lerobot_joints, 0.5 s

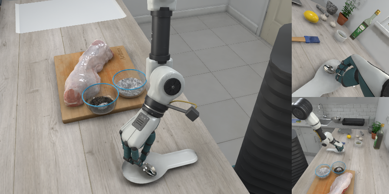R joints -64 132 100 -1 -27 150, 491 -391 35, 3 0 -100, 94 -33 3, 2, tips 16 38 124, 24 55 125, 7 55 125, -10 40 62, -22 39 57. Torso joints 428. Camera 911 -157 659, -68 -35 -64, -46 89 0
{"j1.pos": -64.2, "j2.pos": 132.1, "j3.pos": 100.4, "j4.pos": -1.0, "j5.pos": -27.0, "j6.pos": 149.7, "grip.pos": 3, "thumb_x.pos": 15.9, "thumb_y.pos": 37.6, "thumb_z.pos": 124.4, "index_x.pos": 24.3, "index_y.pos": 55.0, "index_z.pos": 125.3, "middle_x.pos": 6.7, "middle_y.pos": 55.2, "middle_z.pos": 125.3, "ring_x.pos": -9.7, "ring_y.pos": 40.3, "ring_z.pos": 62.1, "little_x.pos": -21.5, "little_y.pos": 39.2, "little_z.pos": 56.6, "t1.pos": 428.3}

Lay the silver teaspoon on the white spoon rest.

{"j1.pos": -64.2, "j2.pos": 132.1, "j3.pos": 100.4, "j4.pos": -1.0, "j5.pos": -27.0, "j6.pos": 149.6, "grip.pos": 22, "thumb_x.pos": 15.5, "thumb_y.pos": 28.2, "thumb_z.pos": 124.8, "index_x.pos": 24.5, "index_y.pos": 64.4, "index_z.pos": 125.5, "middle_x.pos": 6.8, "middle_y.pos": 65.5, "middle_z.pos": 125.5, "ring_x.pos": -9.7, "ring_y.pos": 40.3, "ring_z.pos": 63.6, "little_x.pos": -21.5, "little_y.pos": 39.2, "little_z.pos": 58.1, "t1.pos": 428.3}
